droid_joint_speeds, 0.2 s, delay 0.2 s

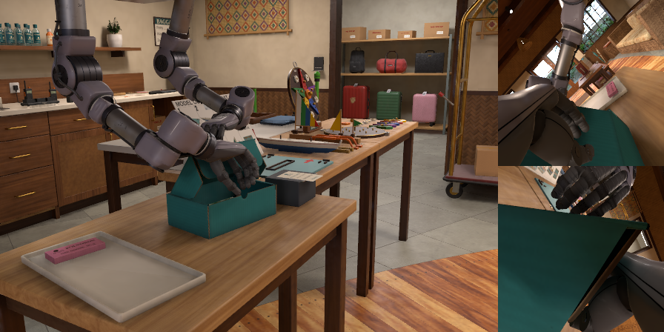R joints -9 0 72 -117 62 48, 354 -44 109, 37 25 -89, -8 97 24, 18, tips 15 30 124, 22 64 126, 5 63 125, -12 64 122, -32 65 109. L joints -26 -1 90 -116 72 61, 214 17 154, 13 -39 -91, 1 92 -40, 18, tips 15 -30 124, 22 -63 125, 5 -63 125, -12 -64 122, -32 -65 109. Torso joints 702. Base. Camera 974 -936 406, -54 81 -22, 84 55 -2

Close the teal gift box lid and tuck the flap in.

[0.06, 0.00, 0.01, -0.17, 0.14, 0.34, 0.81, 0.000, 0.000, 0.000, 0.000, 0.000, 0.000, 0.000, 0.000, 0.000, 0.000, 0.000, 0.000, 0.000, 0.000, 0.000, 0.16, -0.02, -0.21, -0.01, -0.03, -0.04, 0.81, 0.000, 0.000, 0.000, 0.000, 0.000, 0.000, 0.000, 0.000, 0.000, 0.000, 0.000, 0.000, 0.000, 0.000, 0.000, 0.000, 0.000, 0.000, 0.00]
